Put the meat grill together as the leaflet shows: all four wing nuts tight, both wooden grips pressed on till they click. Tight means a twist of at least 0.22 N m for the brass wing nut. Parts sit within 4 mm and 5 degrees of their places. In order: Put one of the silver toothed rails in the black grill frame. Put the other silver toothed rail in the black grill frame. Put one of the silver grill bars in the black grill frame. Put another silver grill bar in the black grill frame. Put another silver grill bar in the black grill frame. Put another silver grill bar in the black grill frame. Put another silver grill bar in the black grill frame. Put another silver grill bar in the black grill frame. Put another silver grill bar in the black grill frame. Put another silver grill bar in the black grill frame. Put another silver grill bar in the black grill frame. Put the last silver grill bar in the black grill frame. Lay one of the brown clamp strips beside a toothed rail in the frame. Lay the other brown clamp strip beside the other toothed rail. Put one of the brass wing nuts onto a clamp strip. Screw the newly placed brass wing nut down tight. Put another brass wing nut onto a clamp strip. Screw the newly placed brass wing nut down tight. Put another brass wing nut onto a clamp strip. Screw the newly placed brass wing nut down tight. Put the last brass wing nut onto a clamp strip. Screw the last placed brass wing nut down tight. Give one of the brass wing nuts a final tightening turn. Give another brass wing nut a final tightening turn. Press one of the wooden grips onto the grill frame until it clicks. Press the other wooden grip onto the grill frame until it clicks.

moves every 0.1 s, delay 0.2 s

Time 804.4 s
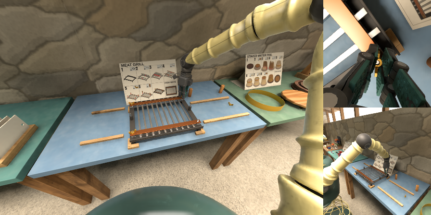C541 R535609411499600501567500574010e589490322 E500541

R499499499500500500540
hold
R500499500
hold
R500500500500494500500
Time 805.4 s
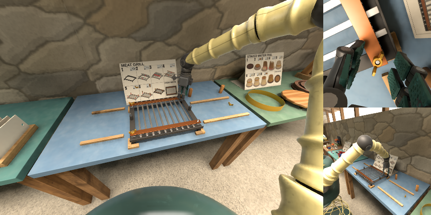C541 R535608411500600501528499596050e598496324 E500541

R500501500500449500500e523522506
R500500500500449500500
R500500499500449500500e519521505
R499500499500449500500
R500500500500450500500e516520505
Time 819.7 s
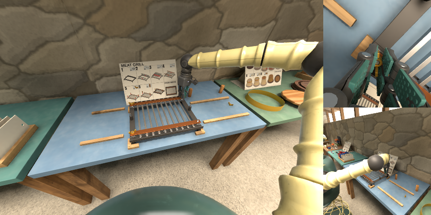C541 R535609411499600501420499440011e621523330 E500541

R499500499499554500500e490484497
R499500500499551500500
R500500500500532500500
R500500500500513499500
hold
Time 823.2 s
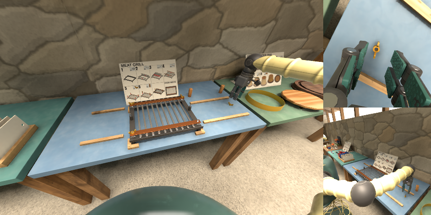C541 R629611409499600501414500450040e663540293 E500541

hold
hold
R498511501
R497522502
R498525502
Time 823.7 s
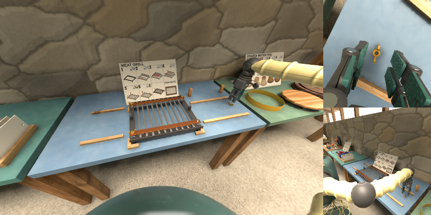C541 R629615409499600501414500450040e663540294 E500541

R499521501
R499514499
R499508499
hold
R500501500
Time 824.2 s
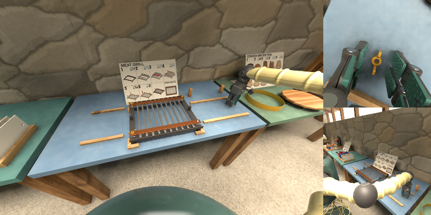C541 R628625409499600501414500450040e662543296 E500541

R500500500500500500460
hold
R499499500
hold
hold
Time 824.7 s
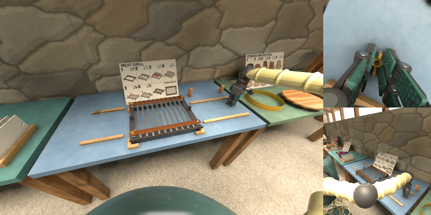C541 R628626410499600501414500450011e662543296 E500541

hold
R499486500e502500497
R499471499
R497458498500498500500
R494451496500495500500
R484454490500488500500e500487491
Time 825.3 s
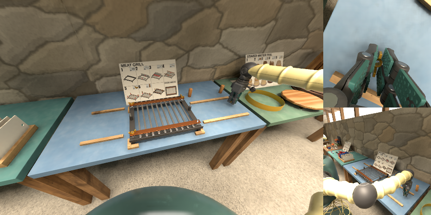C541 R628618409499600501414500449011e663542295 E500541

R474462482500479500500e502492490
R468477477499473499500e503496491
R464490475499470500500
R462498474499468500500
R462500473499468500500
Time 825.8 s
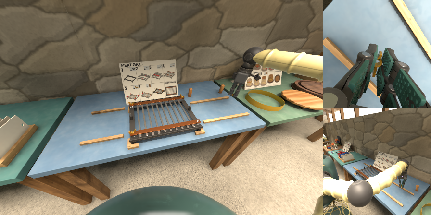C541 R614598399500600501442501419011e664536289 E500541

R461500473499468501500e503503496
R461500473499468501500e502503498
R462501473500467500500e501501499
R461500473500467500500e500499500
R462499473499469501500e498499503
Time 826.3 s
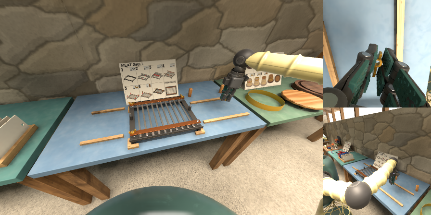C541 R593598384500600501500501400011e665536287 E500541

R462500474499469501500e497498504
R462500474499468501500e496497506
R462500473499468500500e495496508
R461500473500468500500e493495509
R462501473500468501500e492496510
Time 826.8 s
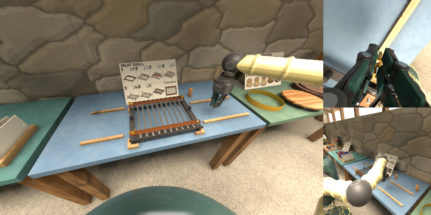C541 R572598370500600501557500418011e663534290 E500541

R462500473499468501500e491494512
R462501474499469501500e489493514
R467504478499473500500e490495514
R474507482499478500500
R484512489499487501500
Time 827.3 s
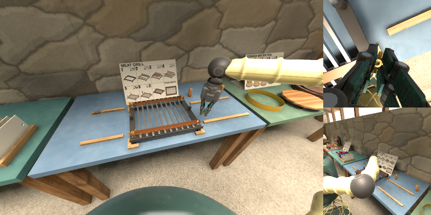C541 R553599355500600500593500463011e658531296 E500541

R493516495500494501500
R498511499
hold
hold
hold
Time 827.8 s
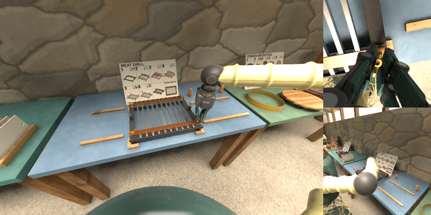C541 R548604352499600500597501475011e656531299 E500541

R500502501
R501505501
R500505501
R500504500
hold
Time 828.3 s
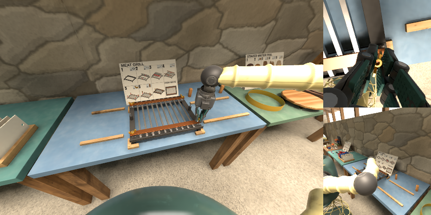C541 R549606353499600500597501475011e656532299 E500541

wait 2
R499500500
R499501500
R500502500
R500502500
R500503500
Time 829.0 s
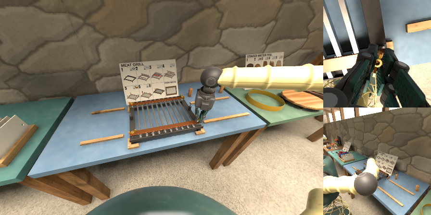C541 R549607353500600500597501475011e656532300 E500541

R499503499
R499504499
R499504500
hold
R499501500
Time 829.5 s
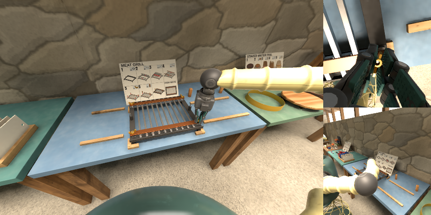C541 R549609353500600500597500475011e656533300 E500541

hold
hold
R499501500500521500500e500499500
R499501500500542500500
R499501500500549500500e498492498
R499501500500551500500
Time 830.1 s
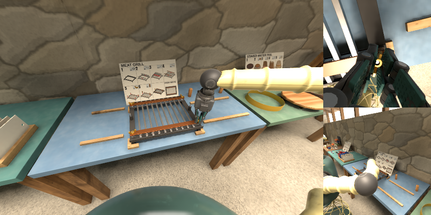C541 R549609353500600500589500455011e655531300 E500541

R499501500500551500500
R499501500500550500500e497490498
R499501500500551500500
R499501500500552500500e496489498
R499501500500553500500
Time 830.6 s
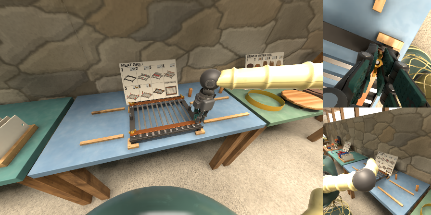C541 R549609353500600500514500401011e653525299 E500541

R499501500500553500500e495488497
R499501500500553500500
R499501500500552500500e494486497
R499501500500553500500
R499501500500552500500e492485497
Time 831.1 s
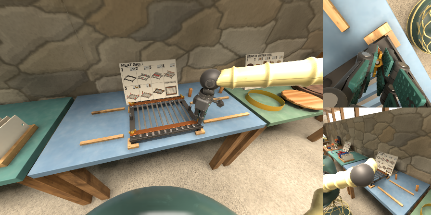C541 R549609353500600500424500435011e650518297 E500541

R499502500500552500500
R499501500500552500500e491483496
R499502500500552500500
R499502500500552500500e488481496
R499502500500552500500e488482496
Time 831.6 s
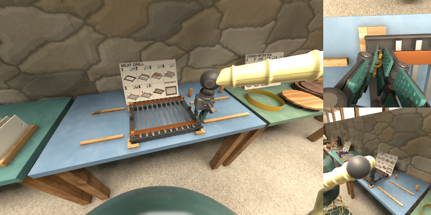C541 R549609353499600500404499530011e645508294 E500541

R499502500500553500500e486480496
R499502500500552500500
R499502500500552500500e481476495
R499502500500552500500e480477495
R499502500500552500500e477475495
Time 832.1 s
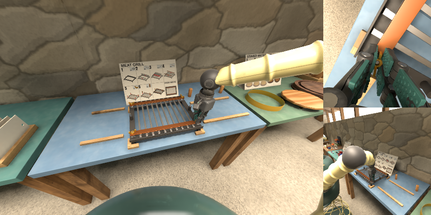C541 R549609353499600500474499596011e637497291 E500541

R499501500500537500500
R499501500500515500500
hold
hold
R499501500500499500539
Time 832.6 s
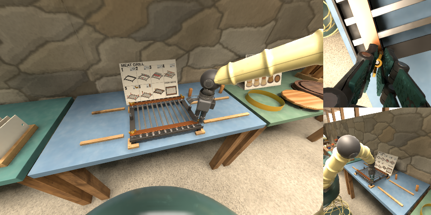C541 R549609353499600500536500593011e630489289 E500541

hold
hold
R499500500500500500500
R499500500500494500500
R499500500500474500500e514515504
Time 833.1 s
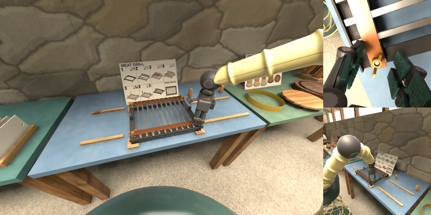C541 R549609353499600500535500593050e630489290 E500541

R500500500500456500500e522525506
R501500500500450500500e522526507
R500500500500449500500e519524506
R499500500500449500500e517523506
R500500500500449500500e515523506
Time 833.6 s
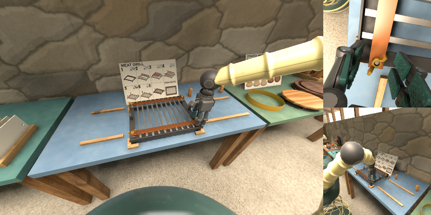C541 R549609353499600500470500595050e639500292 E500541

R500500500500449500500e514521505
R500500499500449500500e512520505
R499500499500449500500e511519505
R499500500500449500500
R500500500500449500500e508517504
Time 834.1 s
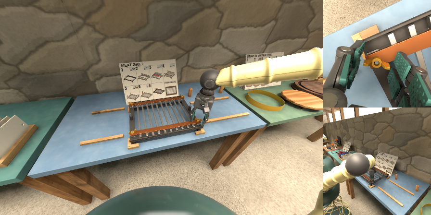C541 R549609353499600500404499527050e647512295 E500541

R500500500500449500500
R500500500500449500500e508516504
R499500500500449500500
R499500500500450500500e506514504
R500500500500449500500
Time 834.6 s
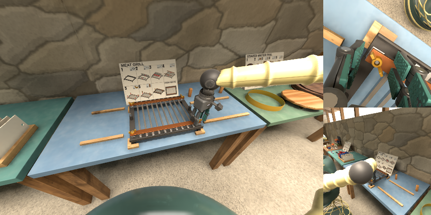C541 R549609353499600500424499435050e651520297 E500541

R500500500500449500500e506514503
R499500500501449500500
R499500499500449500500e505512502
R499499499500448500500
R500500500500449500500e504512503
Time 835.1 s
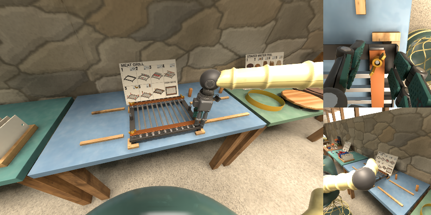C541 R549609353500600500512500401050e654527299 E500541

R500500500500449500500
R500500500500449500500e503511503
R500500500500449500500
R499500500500449500500e504511502
R499500500500449500500
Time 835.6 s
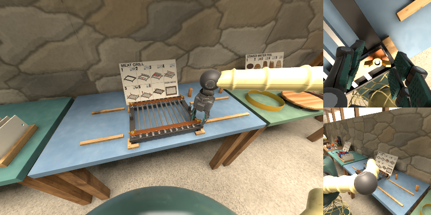C541 R549609353500600500585500447050e656532300 E500541

R500500500500449500500
R500499500500449500500e503510502
R499499500500449500500
R499501500500455500500
R500500500500475500500
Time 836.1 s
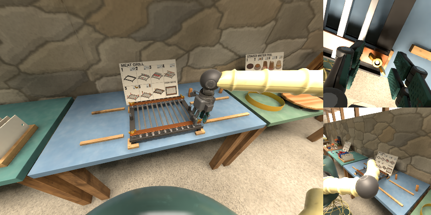C541 R549609353499600500586500550050e657538301 E500541

hold
hold
R499500500500501500460
R499500500500500500460
R500500499500500500460
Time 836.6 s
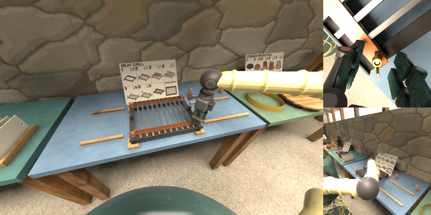C541 R549609353499600500566500575050e657539301 E500541

R500500500500500500473
hold
hold
hold
hold
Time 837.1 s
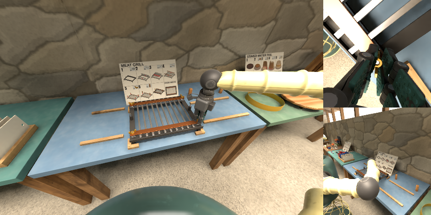C541 R549609353499600500566500575010e658539301 E500541

R499499500500501500500e500503501
R499500500500515500500e499501501
R499500500500536500500
R499500500500547500500e497492499
R499500500500549500500
R499500500500548500500e497492499
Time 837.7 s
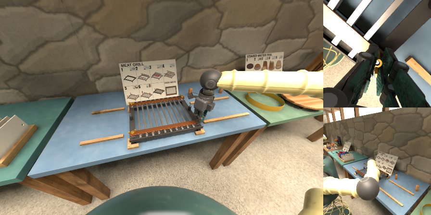C541 R549609353499600500584501555010e657538301 E500541

R499500500500549500500
R499500500500550500500e498492498
R499500500500550500500
R499500500500552500500e497491498
R499500500500552500500
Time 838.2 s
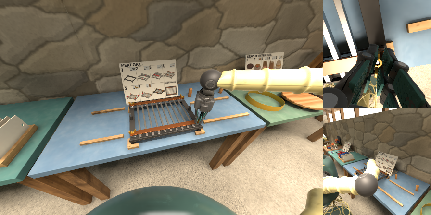C541 R549609353499600500589501455010e656532300 E500541

R499500500500552500500e497490498
R499500500500552500500
R499500500500552500500e496489498
R499500500500551500500
R499500500500552500500e495488497
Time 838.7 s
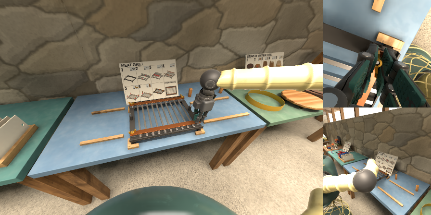C541 R549609353500600500511500401010e654526299 E500541

R499500500500552500500
R499500500500552500500e495487497
R499500500500552500500
R499500500500552500500e494486497
R499500500500551500500
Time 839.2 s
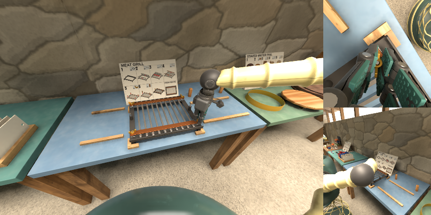C541 R549609353500600500422500437010e650518297 E500541

R499500500500551500500e492484496
R499500500500552500500
R499500500500552500500e491483496
R499500500500551500500
R499500500500551500500e488481495
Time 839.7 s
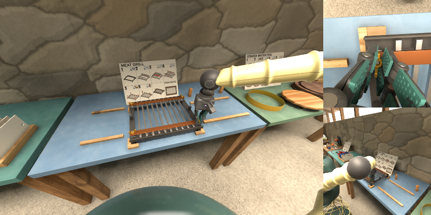C541 R549609353500600500405500532010e646509295 E500541

R499500500500552500500e487481495
R499500500500552500500e485479495
R499500500500552500500e483477495
R499500500500552500500e480475494
R499500500500551500500e478474494
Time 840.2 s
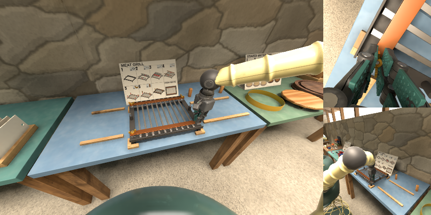C541 R549609353499600500475500597010e638498292 E500541

R499500500500541500500
R499500500500521500500e490490498
hold
hold
R499500500500500500540
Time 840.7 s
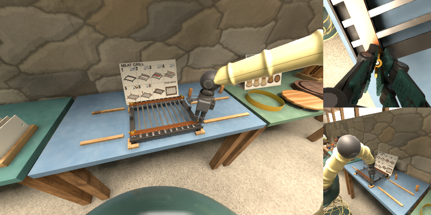C541 R549610353499600500542500591010e631489290 E500541

hold
hold
R499499500500499500500
R499499500500497500500
R500500500500480500500e510511503
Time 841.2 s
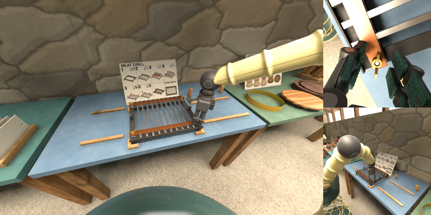C541 R549610353499600500542500591050e630489290 E500541

R500500500500460500500e519522505
R501501500500451500500e522526506
R500500500500449500500e520525506
R499500499500449500500e518524507
R499500500500449500500e516522506
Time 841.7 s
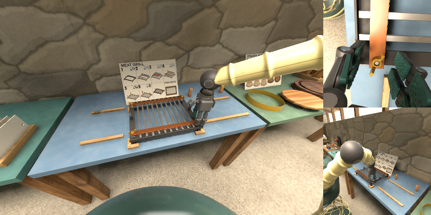C541 R549609353499600500483500598050e639499292 E500541

R500500500500449500500e514521505
R500500500500449500500e512520505
R499500499500449500500e511519505
R499500500500450500500
R500501500500450500500e509517504
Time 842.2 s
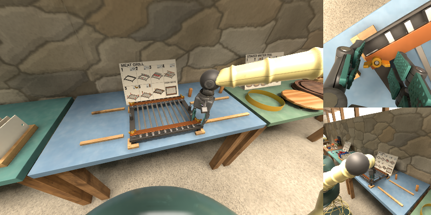C541 R549609353499600500408499539050e647511295 E500541

R500500500500449500500e509519504
R500500500500449500500
R499500500500449500500e507514504
R499500500500449500500
R500500500500449500500e506514503
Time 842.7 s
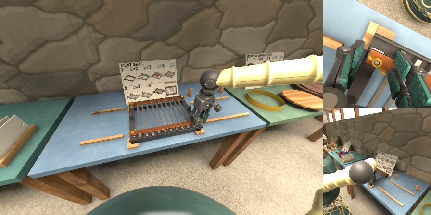C541 R549609353499600500416499445050e651520297 E500541

R500500500500449500500
R500500500500449500500e506514503
R499500500500449500500
R499500499500449500500e504512503
R500500499500449500500
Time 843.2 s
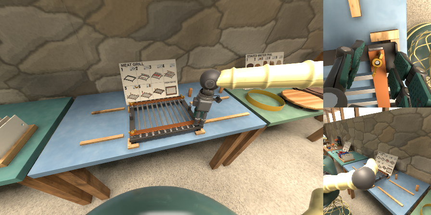C541 R549609353500600500490500401050e654526299 E500541

R500500500500449500500e504511502
R499500500500449500500
R499500500500449500500e505511502
R500499500500448500500
R500500500500449500500
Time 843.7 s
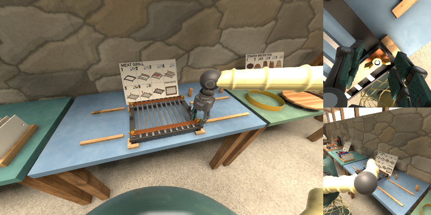C541 R549609353500600500583500445050e656533300 E500541

R499500500500450500500e503510502
R499500500500449500500
R500500500500449500500e503510502
R500500500500452500500
R500500500500469500500
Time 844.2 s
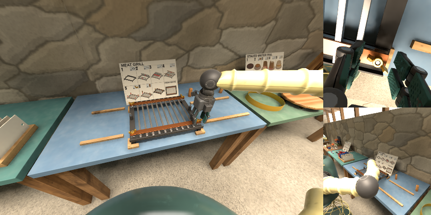C541 R549609353500600500592500539050e657538301 E500541

R500500500500489500500
hold
hold
R499500499500501500460
R499500499500500500460
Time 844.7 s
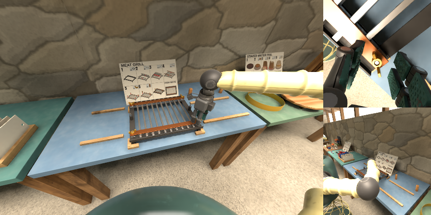C541 R549609353500600500571500571050e658539301 E500541

R500500500500500500460
R500500500500500500466
hold
hold
hold
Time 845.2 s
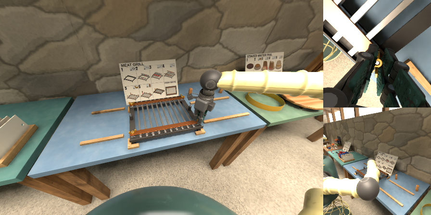C541 R549609353500600500571500570011e658539301 E500541

hold
R499499500499503500500
R499499500499520500500e499499501
R499500500500540500500
R499500500500550500500e498492498
R499500500500552500500
